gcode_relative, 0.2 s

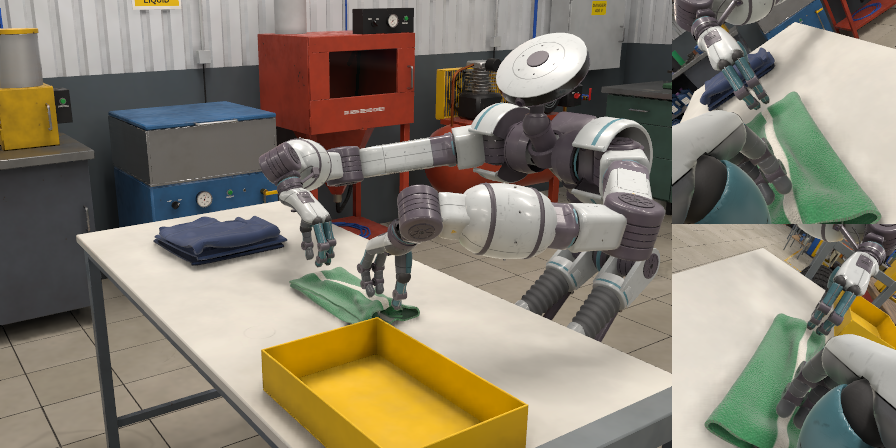R 846 -90 66, 0 8 -100, 4 100 8, 50, tips 22 22 153, 30 93 154, 6 93 154. L 864 213 69, -1 -9 -100, 2 100 -9, 50, tips 21 -23 153, 30 -93 155, 6 -93 154. Base. Camera 1756 1369 658, -53 -80 -29, -83 56 -1

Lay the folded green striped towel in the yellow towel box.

T1 G91 G1 X0.1 Y-0.2 Z17.1 A-0.2 B0.0 C-0.8 S50.7
T2 G91 G1 X0.4 Y-0.2 Z15.3 A0.4 B0.0 C0.8 S50.3
